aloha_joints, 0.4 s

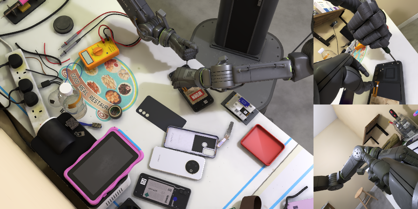R joints 30 61 -84 108 23 41 105, 324 -72 132, -36 93 8, 93 35 11, 0, tips 58 78 67, 19 36 50, 4 35 43, -10 35 39, -23 33 46. L joints 44 15 -70 87 72 -49 -36, 425 -117 38, 0 -20 -98, 0 98 -20, 6, tips 12 -26 104, 13 -52 106, 5 -36 63, -8 -34 56, -18 -33 50. Torso joints 717. Base. Camera 1045 67 1380, -36 -16 -92, -34 94 -3
[0.764, 0.268, -1.222, 1.524, 1.262, -0.855, -0.636, 0.07, 0.012, -0.026, 0.104, 0.013, -0.052, 0.106, 0.005, -0.036, 0.063, -0.008, -0.034, 0.056, -0.018, -0.033, 0.050, 0.528, 1.057, -1.466, 1.893, 0.393, 0.724, 1.834, 0.00, 0.058, 0.078, 0.067, 0.019, 0.036, 0.050, 0.004, 0.035, 0.043, -0.010, 0.035, 0.039, -0.023, 0.033, 0.046, 0.717, 0.000, 0.000, 0.000]

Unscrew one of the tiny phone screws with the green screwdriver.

[0.766, 0.267, -1.222, 1.522, 1.264, -0.857, -0.636, 0.07, 0.013, -0.026, 0.104, 0.012, -0.053, 0.105, 0.005, -0.037, 0.062, -0.009, -0.034, 0.055, -0.018, -0.033, 0.049, 0.744, 0.998, -1.629, 1.740, 0.123, 0.953, 2.155, 0.00, 0.054, 0.081, 0.067, 0.019, 0.038, 0.047, 0.004, 0.038, 0.044, -0.011, 0.037, 0.039, -0.024, 0.034, 0.046, 0.716, 0.000, 0.000, 0.000]
